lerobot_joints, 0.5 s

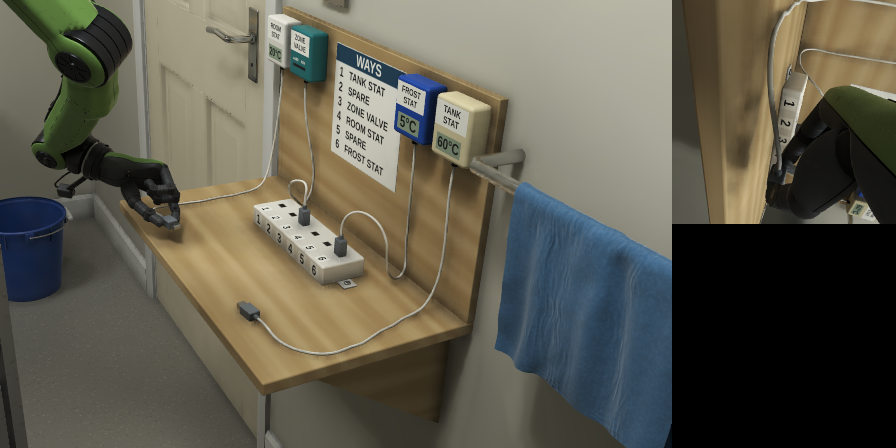R joints -31 33 76 -109 79, -51 -477 40, -88 17 -43, -20 -98 3, 5, tips 15 31 124, 16 59 126, 7 44 67, -10 41 59. Torso joints 839. Camera -1012 294 621, 56 -71 -43, -77 -64 6
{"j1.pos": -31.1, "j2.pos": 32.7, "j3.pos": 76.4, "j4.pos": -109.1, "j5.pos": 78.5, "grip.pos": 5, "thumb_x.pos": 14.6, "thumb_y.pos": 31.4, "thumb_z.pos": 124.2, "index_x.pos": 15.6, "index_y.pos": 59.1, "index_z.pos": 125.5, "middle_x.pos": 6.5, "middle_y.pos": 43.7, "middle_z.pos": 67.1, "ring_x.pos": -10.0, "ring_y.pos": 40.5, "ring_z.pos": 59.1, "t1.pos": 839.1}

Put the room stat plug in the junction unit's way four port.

{"j1.pos": -28.3, "j2.pos": 36.2, "j3.pos": 82.0, "j4.pos": -112.0, "j5.pos": 92.2, "grip.pos": 0, "thumb_x.pos": 16.6, "thumb_y.pos": 46.4, "thumb_z.pos": 119.2, "index_x.pos": 18.0, "index_y.pos": 45.7, "index_z.pos": 120.8, "middle_x.pos": 6.6, "middle_y.pos": 44.3, "middle_z.pos": 63.0, "ring_x.pos": -10.1, "ring_y.pos": 41.6, "ring_z.pos": 57.1, "t1.pos": 839.1}
